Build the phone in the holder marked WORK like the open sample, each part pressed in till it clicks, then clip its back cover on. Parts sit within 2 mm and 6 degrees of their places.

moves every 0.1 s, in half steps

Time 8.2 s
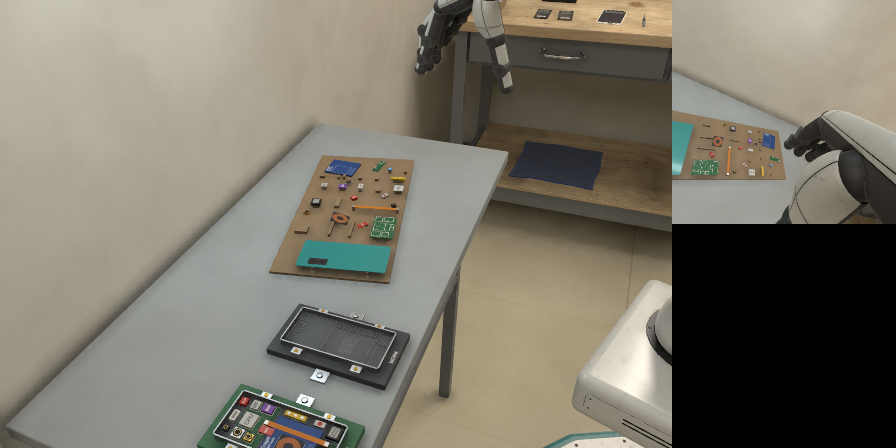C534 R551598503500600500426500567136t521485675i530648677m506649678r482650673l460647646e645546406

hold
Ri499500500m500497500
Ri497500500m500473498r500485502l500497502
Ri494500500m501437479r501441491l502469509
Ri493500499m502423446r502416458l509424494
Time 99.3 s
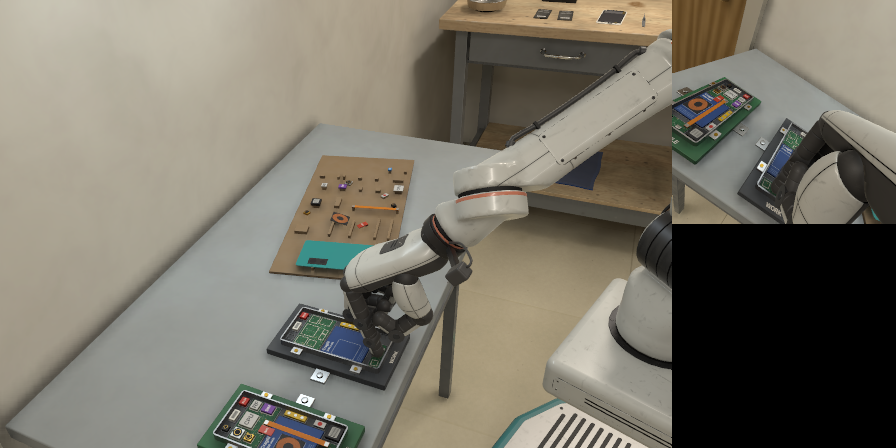C534 R509666412495599487406500534000t530562614i525567676m509562606r486557594l469555585e636566446

R503502500500512500500i500501500
R501502501500510500500
R501502501500506500500
R503504500i499504501
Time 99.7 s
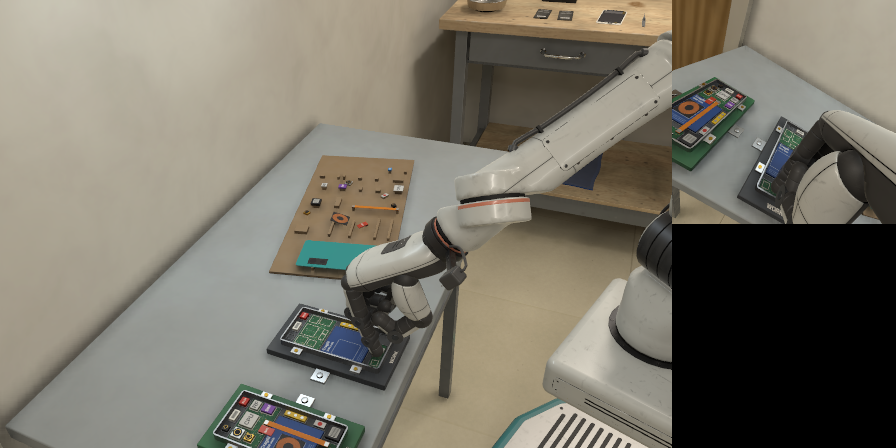C534 R509666412494599487409499541000t530562614i525567676m509562606r486557594l469555585e635566446

R503514500i499505502
R503528500i499506502
R504544501i499506502
R506558500i499505501
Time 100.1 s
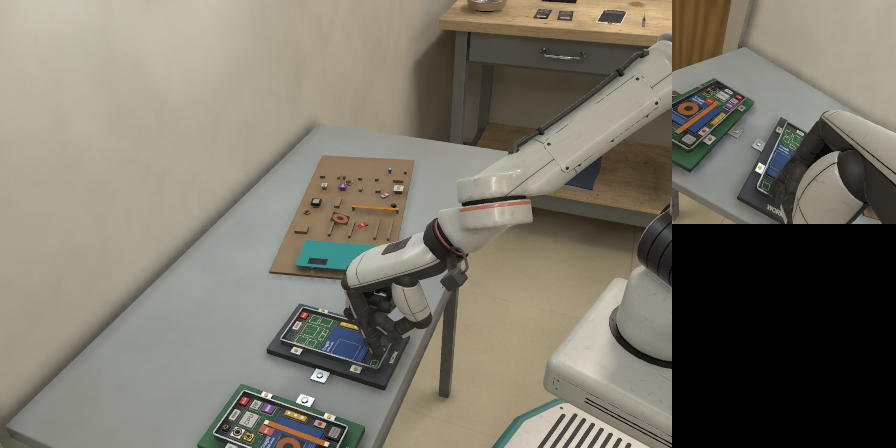C534 R508666412492599487409498541000t530562614i525563675m509562606r486557594l469555585e635566445

R507560499i499505502
R508554497i498510503
R508526497i498512504
R508498497
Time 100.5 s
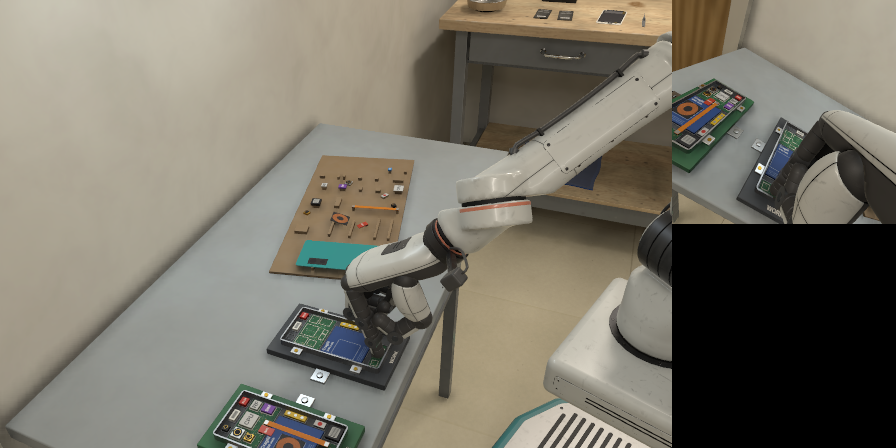C534 R508666412492599487409498541000t530561614i525563675m509562606r486557594l469555585e635566446

R506486500i498508503
R504482501i498508502
R511482506500504500500i500501500
R521488513501510499500i500497499
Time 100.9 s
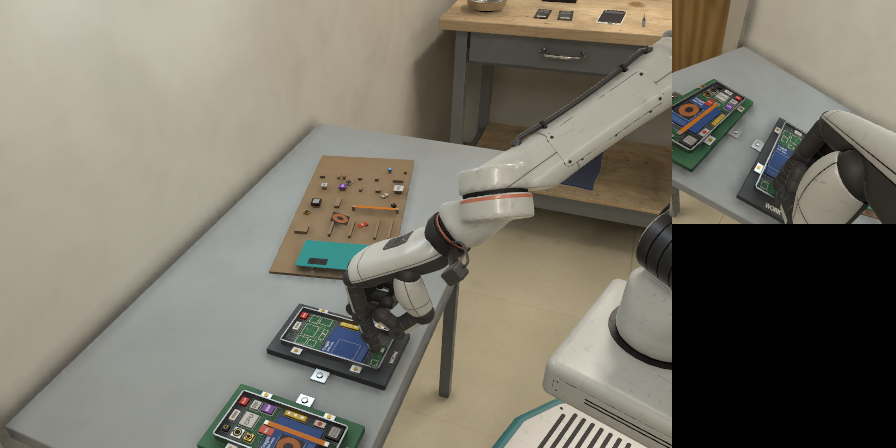C534 R509664411494599488409500541000t530562614i524572678m509562606r486557594l469555585e637566446

R534486520501516499500i501494499
R542482523504520499500
R548480523506522497500i500499500
R545482523504524496500i500501500
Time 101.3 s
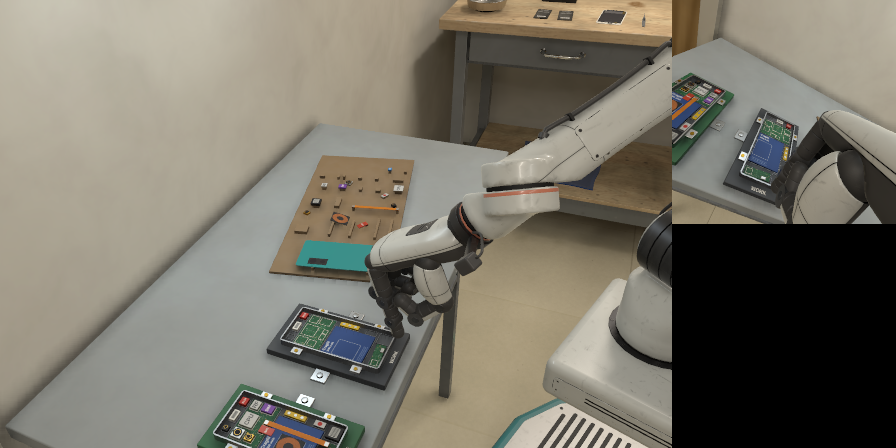C534 R518660416493599491416499555000t530562614i525567676m509562606r486557594l469555585e643566449

R538488521504518496500
R530494516504510496500
R517498508i500499500
R506500503501502499500i500500501
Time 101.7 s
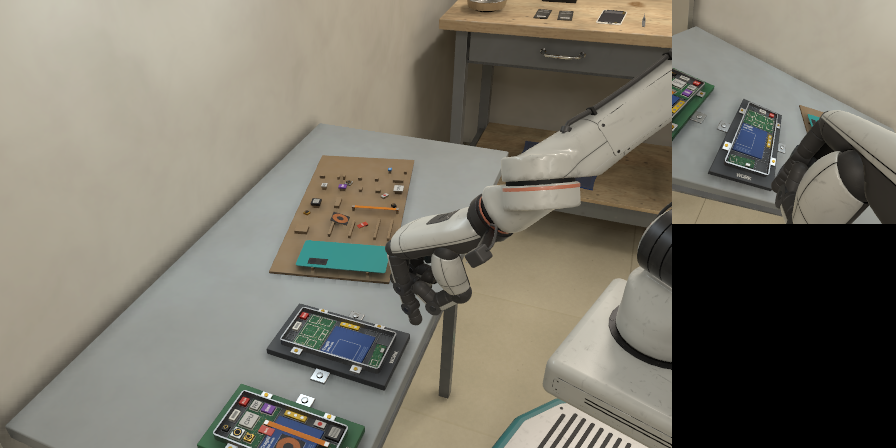C534 R525658420494600493422499562000t530562614i524568677m509562606r486557594l469555585e647567452

Ri500499500
hold
R499500501499500499500i500501500
R493500501497498497500
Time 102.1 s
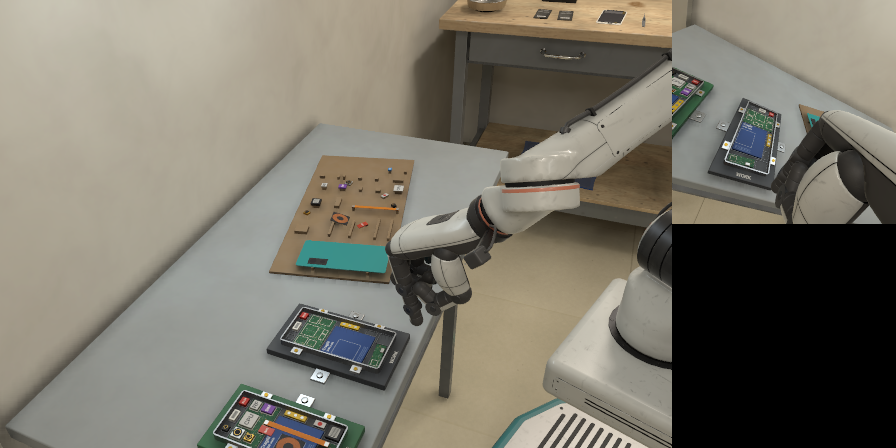C534 R525658420494600494422499563000t530562614i525567677m509562606r486557594l469555585e646567451

R482500501494494494500
R470500501490490490500
R462498501484486487500i499502501
R456500501482484484500
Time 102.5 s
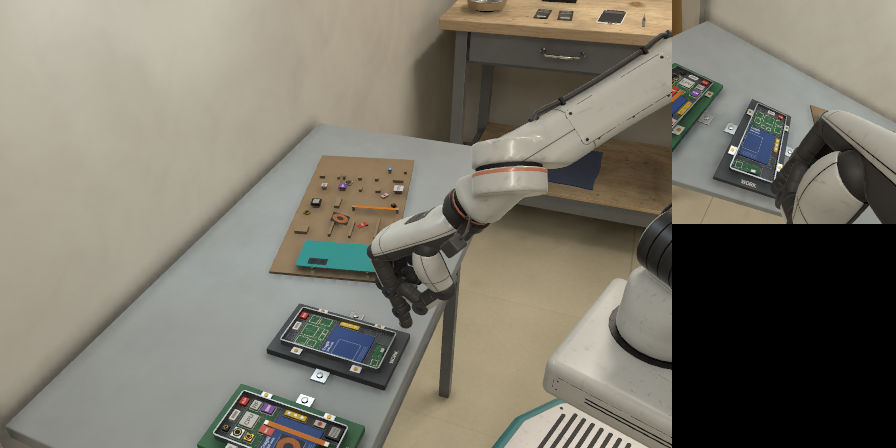C534 R520659419501599488419508558000t530562614i525565676m509562606r486557594l469555585e641566448

R455502503480482483500
R458506503482482482500i500502501
R463512503483484483500
R473518501487488487500
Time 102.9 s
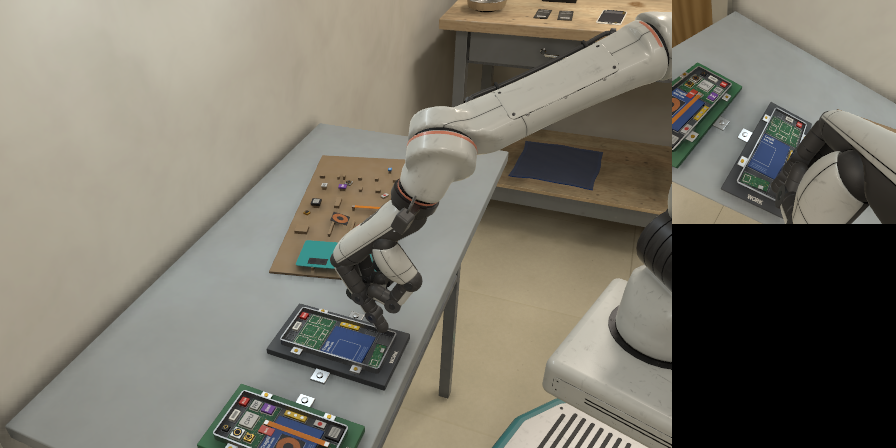C534 R510660418519595475414528543000t530562614i525568677m509562606r486557594l469555585e628566444

R484520501490492493500
R496516501494496497500
R500510503
hold
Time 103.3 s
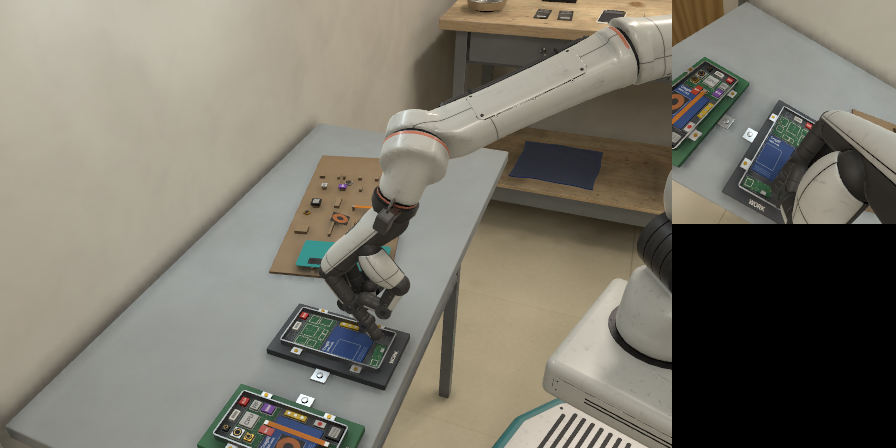C534 R508664418524593471414534538000t530562614i525567677m509562606r486557594l469555585e622567443

R503500500
hold
hold
R503502503
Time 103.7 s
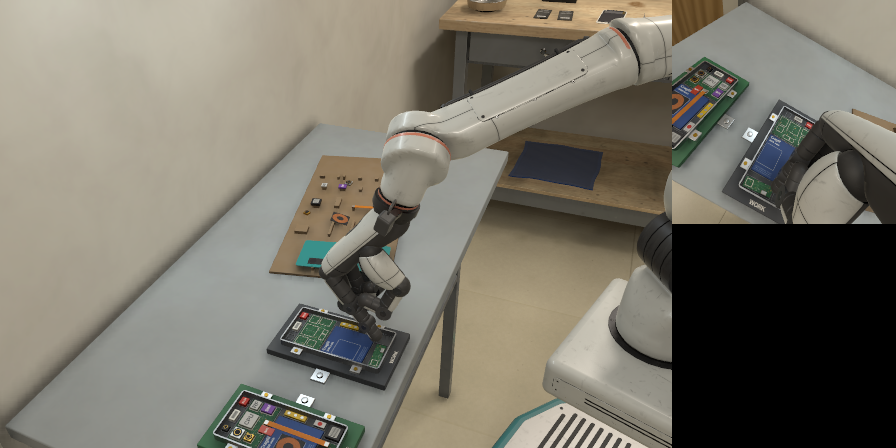C534 R508664418524593471414534538000t530562614i525567677m509562606r486557594l469555585e623567443

R501506504
R501506504
R501504501
R504502499
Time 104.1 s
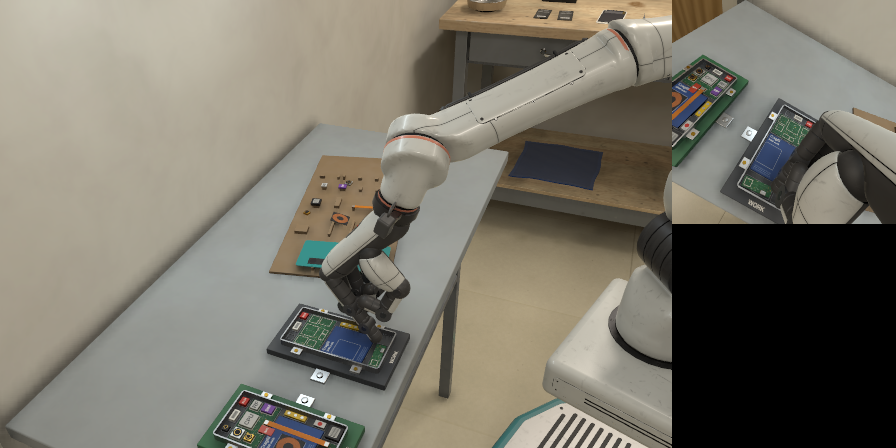C534 R508665419524593471414534538000t530562614i525567677m509562606r486557594l469555585e622567443

R507500499
R507498499
R507498499
hold
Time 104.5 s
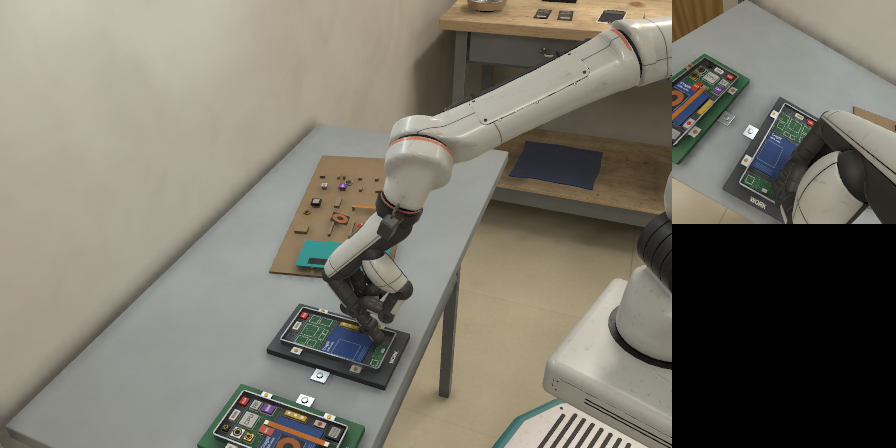C534 R509666418524593471414534538000t530562614i525567677m509562606r486557594l469555585e623567443

hold
R501498501
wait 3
R503498500
R503492500
R501488501
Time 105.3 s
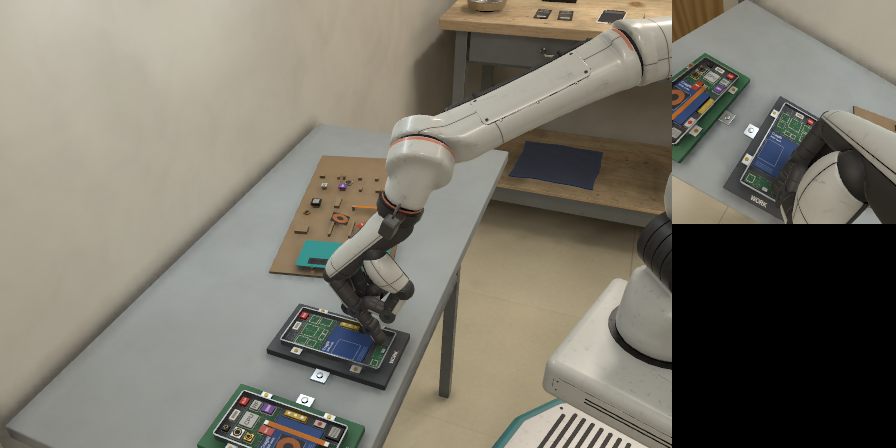C534 R510665418524593471414534538000t530562614i525567677m509562606r486557594l469555585e624567444

R501488496503504508500
R504494490508508517500
R508496486514510523500
R508498483518510527500
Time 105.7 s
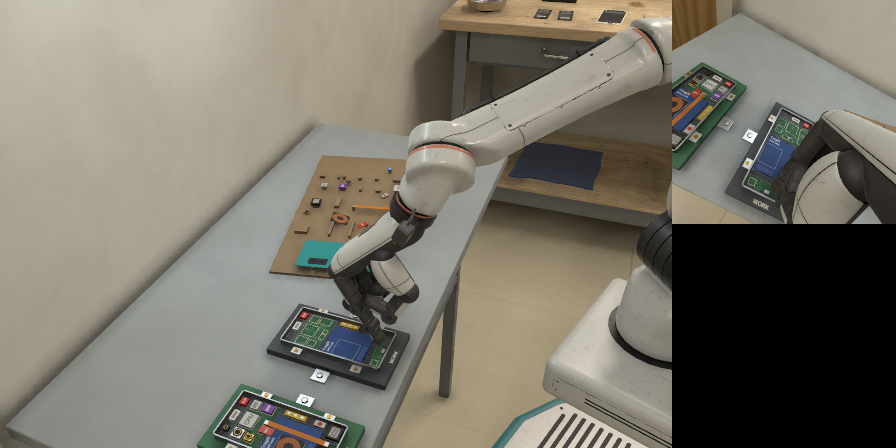C534 R509664417513596476413523544000t530562614i525567677m509562606r486557594l469555585e629566444

R507496482520512528500
R508498483518512527500
R508498483518512527500
R507500484520512528500
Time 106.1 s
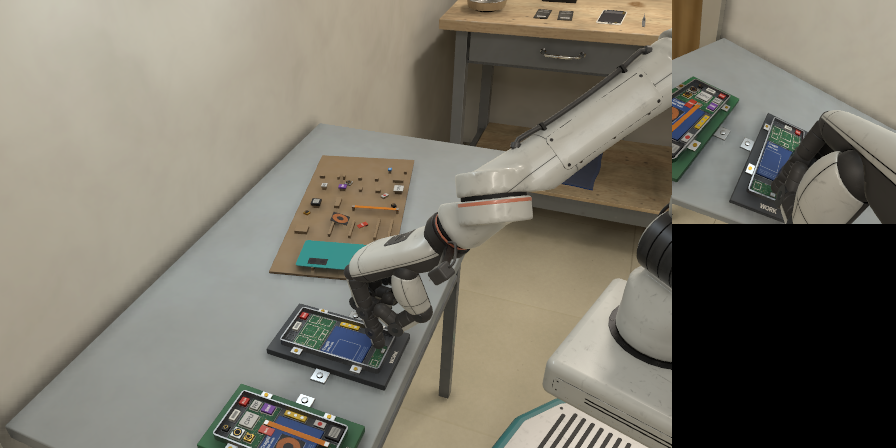C534 R510664414491599490415498553000t530562614i525567677m509562606r486557594l469555585e635566446

R506500483521512527500
R504502484520512525500
R506502486520512525500
R506504489521512524500
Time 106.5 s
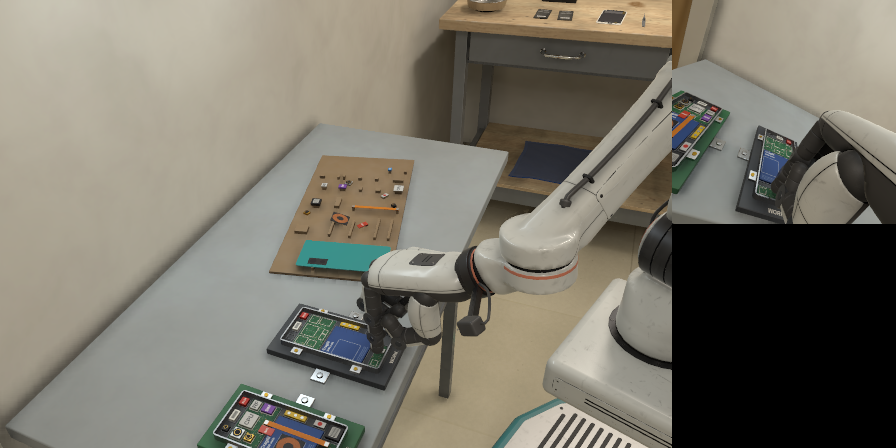C534 R510664411471595507423473558000t530562614i525567677m509562606r486557594l469555585e633566444

R504504490520512523500
R504506493516510518500
R503506497510506510500
R501508501
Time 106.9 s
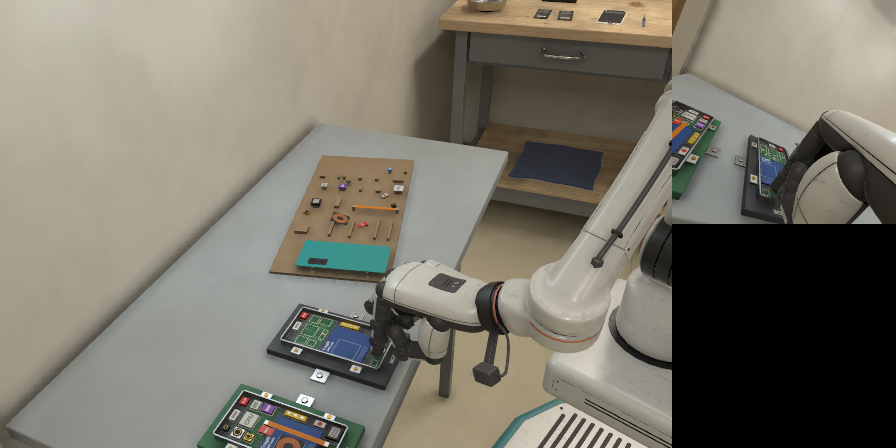C534 R510664409459589520432456559000t530562614i525567677m509562606r486557594l469555585e627566439

hold
hold
hold
hold
R500502503
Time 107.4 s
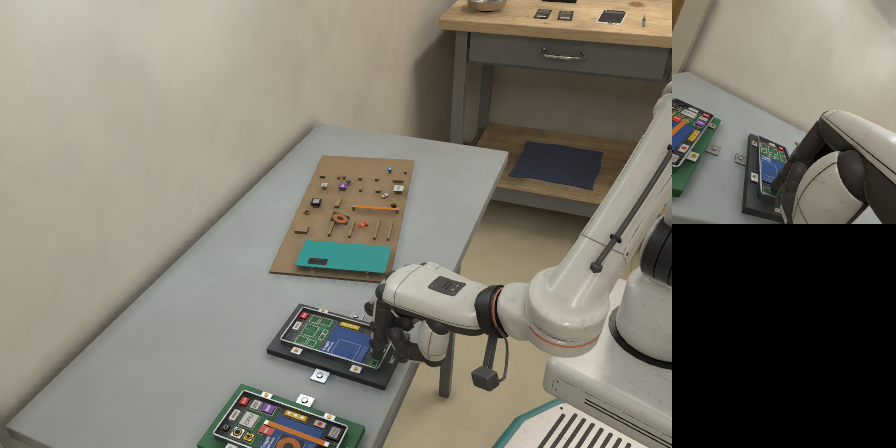C534 R510665409460589520432456559000t530562614i525567677m509562606r486557594l469555585e627567438

R500504506
R500506506
R500504503497500500500
R501504501
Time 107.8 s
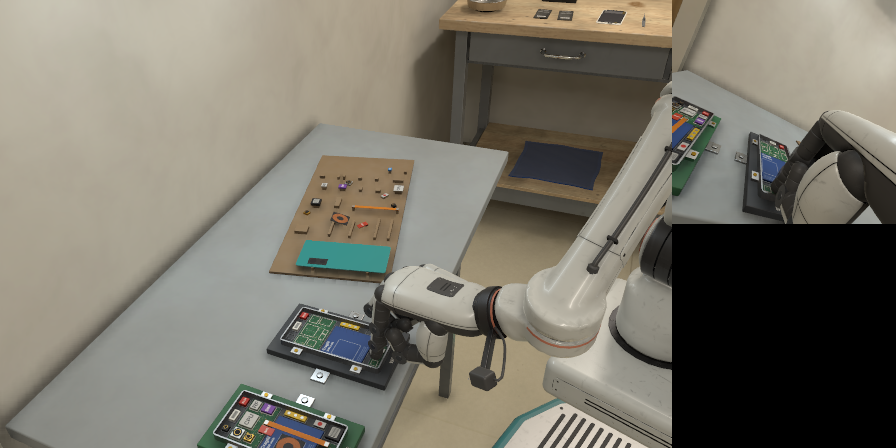C534 R509666410460589520432457559000t530562614i525567677m509562606r486557594l469555585e626567438

R501504501500500500500
hold
R499502501
hold
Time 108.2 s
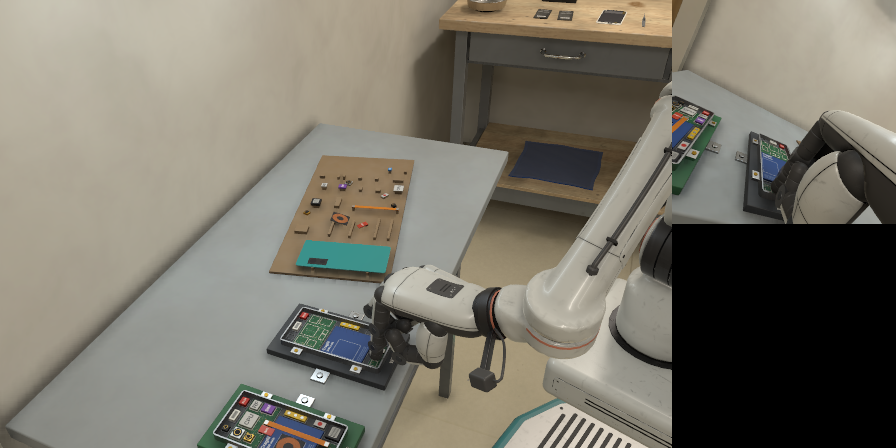C534 R509667410460589520432456559000t530562614i525567677m509562606r486557594l469555585e626567438

Ri499502501
R500500503
R500502503
R500512503i499500500
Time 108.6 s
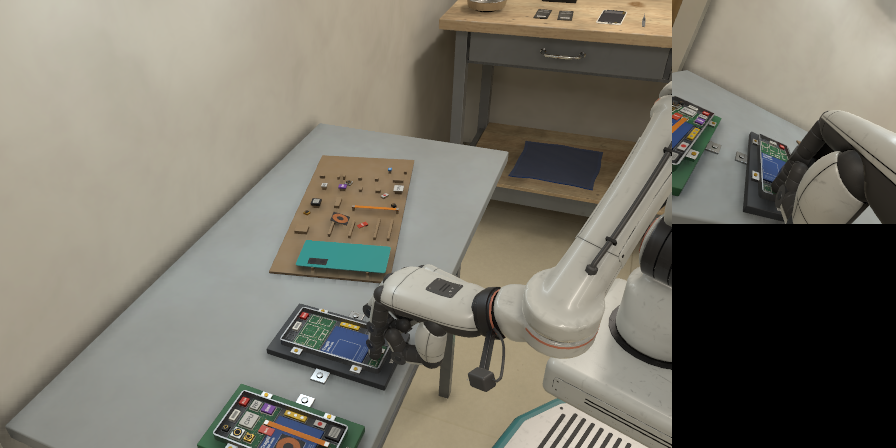C534 R509667410460589520432456559000t530562614i524568677m509562606r486557594l469555585e626567438

R501522501i500499500
R501536501
R500548503i499501500
R497548506
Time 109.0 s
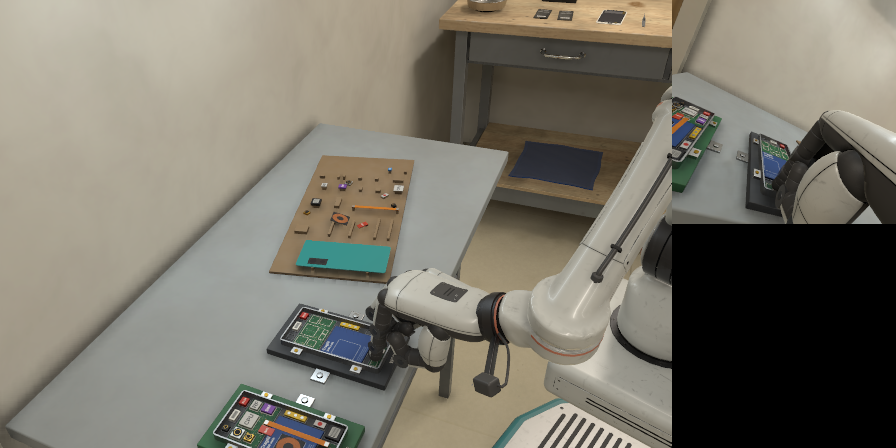C534 R510667409458588520433455559000t530562614i524571678m509562606r486557594l469555585e625567437

R496544507
R494518508
R494494508i499500500
R494482508
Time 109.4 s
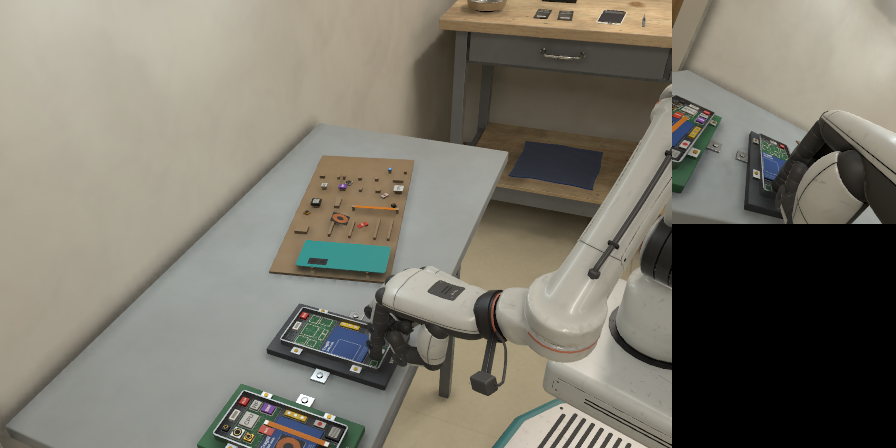C534 R509666410460589520432456559000t530562614i524571678m509562606r486557594l469555585e626567437

R500476506i499500500
R508482508496500496500i501496499
R517488514493498490500
R525488520487498484500
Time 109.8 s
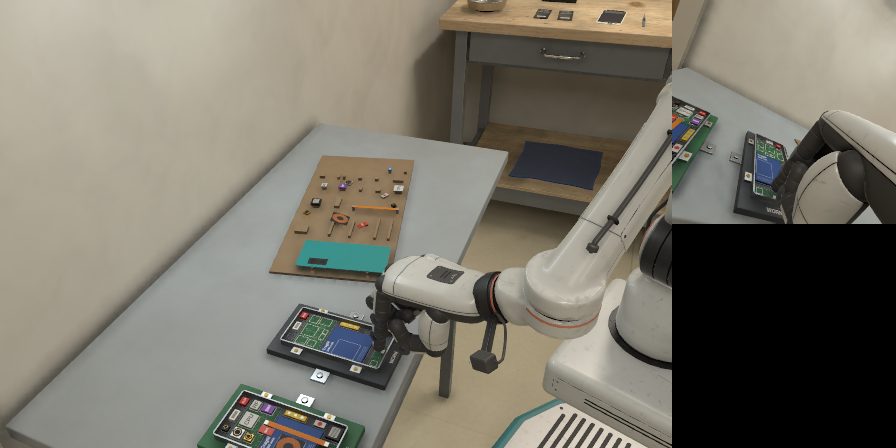C534 R511664411463591518430460560000t530562614i524569677m509562606r486557594l469555585e629566441

R530482524484498479500
R528480525480498475500
R528480525480498472500
R528482525482498473500
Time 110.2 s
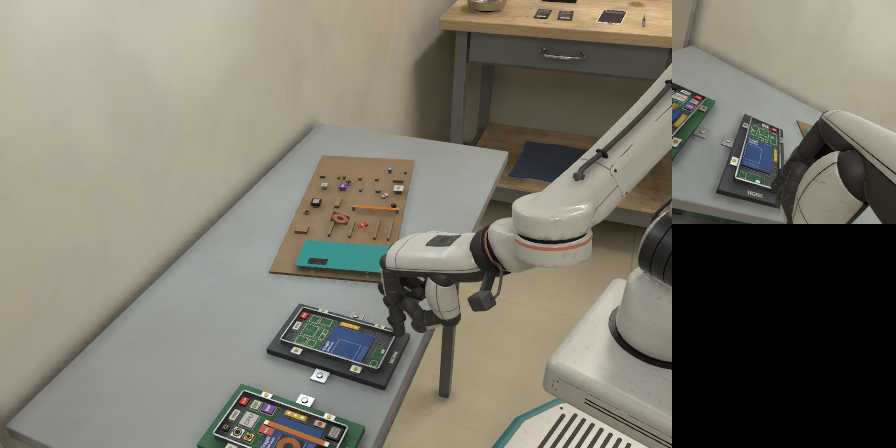C534 R519660416482598502424485563000t530562614i525568677m509562606r486557594l469555585e640566449

R530484524483498477500
R525490520487498482500
R518494516490498487500
R511498508496500493500
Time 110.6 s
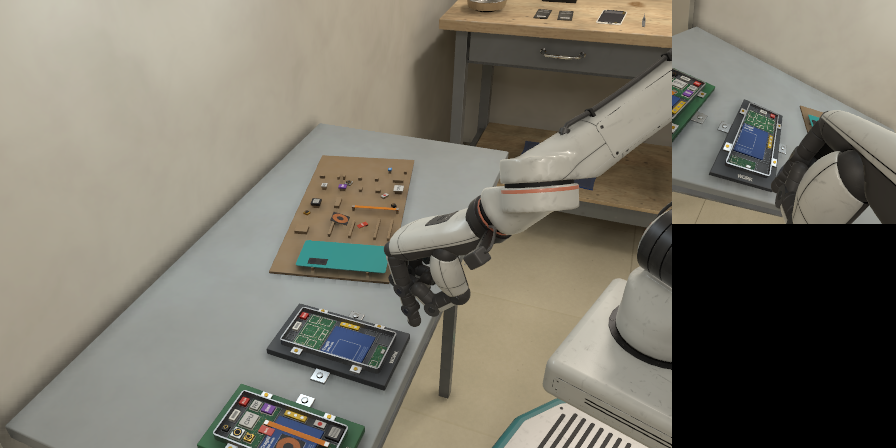C534 R524658419494600493422500562000t530562614i525568677m509562606r486557594l469555585e646567451

hold
hold
hold
hold
Ri500501500
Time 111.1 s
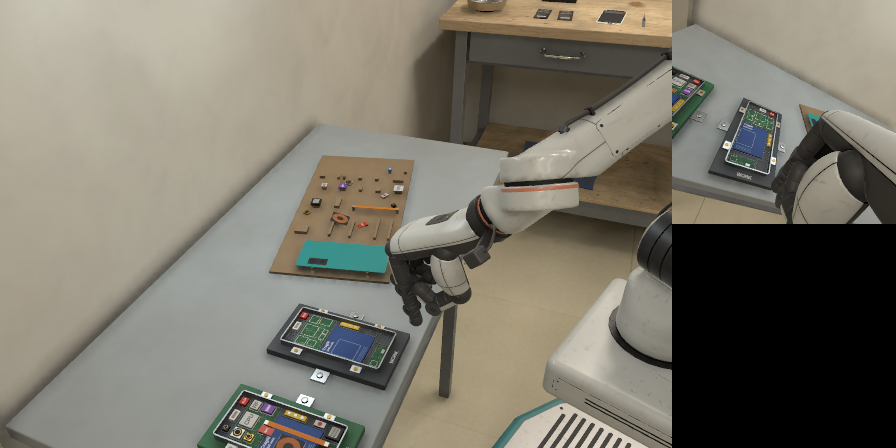C534 R524658419494600493422500562000t530562614i525568677m509562606r486557594l469555585e646567451

Rt500501510i498512503
Rt497490539i496538506
Rt494457560i497556504
Rt492425549i498564497l501500500
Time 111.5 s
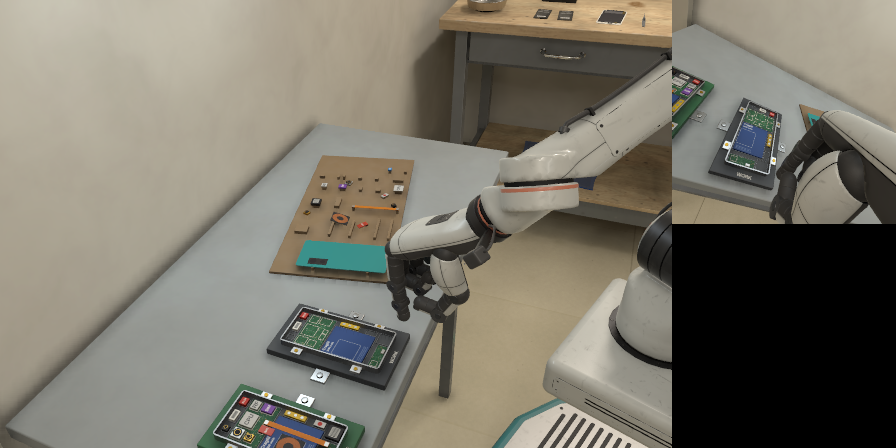C534 R524658419494600494422500562008t527553653i521602683m509562606r486557594l469555585e646567451

Rt495433523i500542495
Rt498466502i500525494l501500500
Rt500488497l501500500
Rt500495499
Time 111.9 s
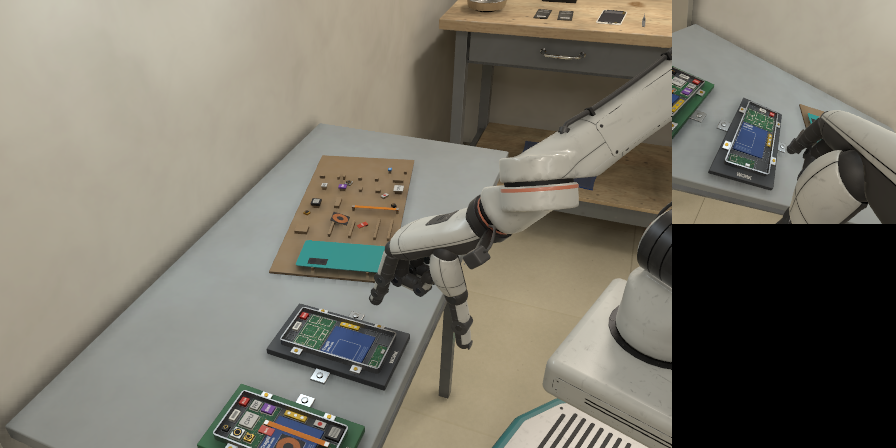C534 R524658419494600494422500562092t522489676i521644678m509562606r486557594l469555585e646567451

hold
hold
R500498506t499505501i500501500
R500498508500502500500t499512501i500495500
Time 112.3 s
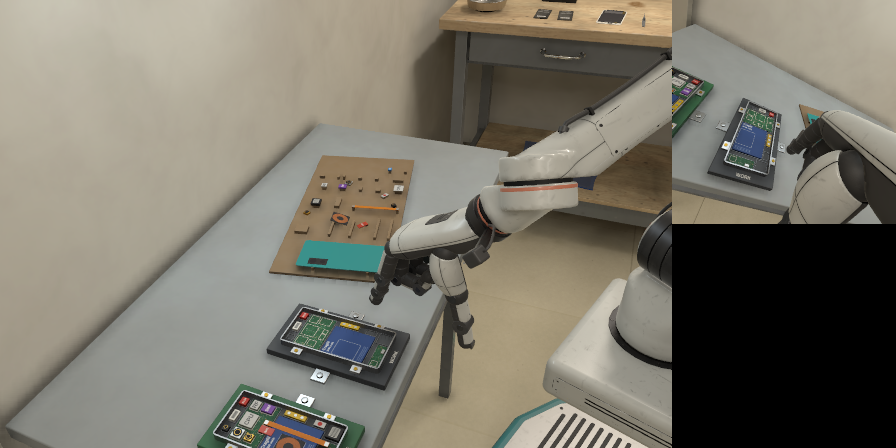C534 R524658420494600494422500562096t522485675i521643678m509562606r486557594l470555585e646567451

R501500513t500516501i500490500
R501500516500504500500t500513500i500488500
R499498518t500512500i500489500
R497498523500504500500t500513500i500489500
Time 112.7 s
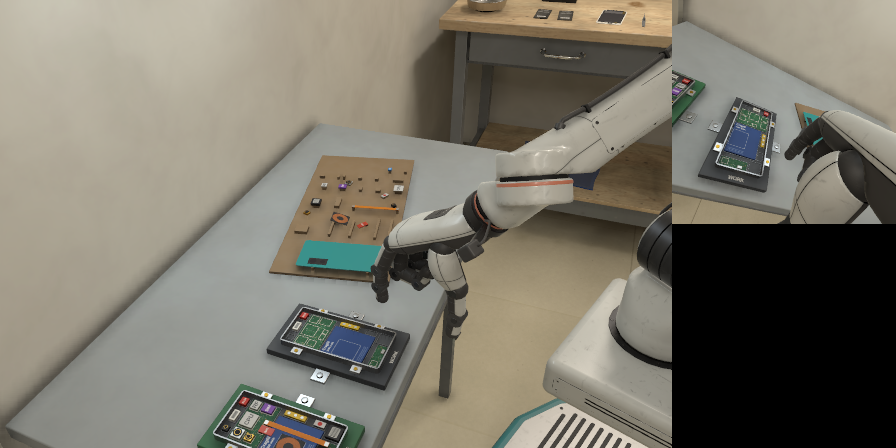C534 R524658423494600494423500564069t521505676i521628678m509562606r486557594l470555585e647567451

R499500527500506500500t500514500i500489500
R499500530500508500500t500512500i500489500
R496498533500508500500t500510497i500489496
R496498535501510501500t500509492i500488490
